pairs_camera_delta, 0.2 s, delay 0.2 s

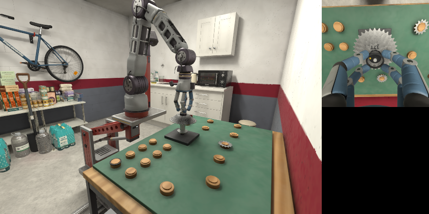R 117 8 742, 0 97 24, 61 -19 77, 27, tips 19 -21 146, 18 22 147, -18 20 146, -18 -21 147. Camera 359, 1 -97 -24

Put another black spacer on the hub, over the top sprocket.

position x=+0 y=+15 z=+4 grip=-2 thumb thumb_x=+0 thumb_y=+1 thumb_z=+0 index index_x=+0 index_y=-2 index_z=+0 middle middle_x=+0 middle_y=-2 middle_z=-1 ring ring_x=+0 ring_y=+2 ring_z=-1
